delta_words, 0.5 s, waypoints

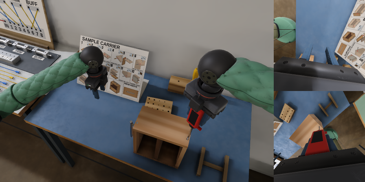R 191 531 344, 0 100 0, 62 0 -79, 42. L -171 701 586, 0 100 0, 38 0 93, 44. Base. Camera 931, 0 76 65, 100 0 0

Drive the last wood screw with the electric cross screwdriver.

R down 12 tipaway 0 close 10 L up 1 B500500500
